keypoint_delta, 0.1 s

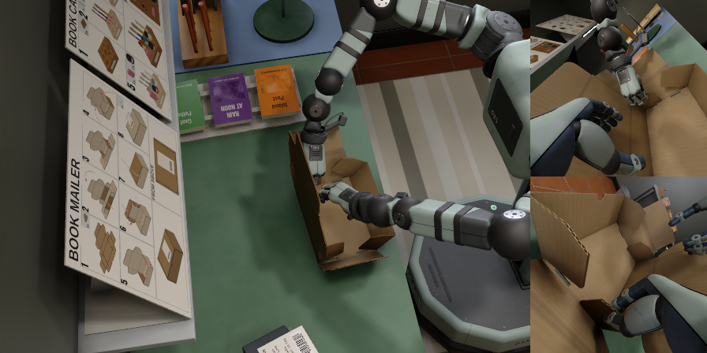R 11 1602 1058, -26 96 4, 15 8 -99, 0, tips 12 30 104, 17 39 104, 6 41 104, -11 42 101. L 76 1502 910, -16 97 15, 64 22 -74, 56, tips 13 -5 104, 18 -73 105, 3 -74 105, -10 -74 102. Base. Camera 1653, -6 83 55, 100 7 0

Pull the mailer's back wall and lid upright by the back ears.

R499509502502501502502501502t505533482i498484491m498493496r500498499 L498492522490499516482493492t500500500i500500500m500500500r500500500 B500500500
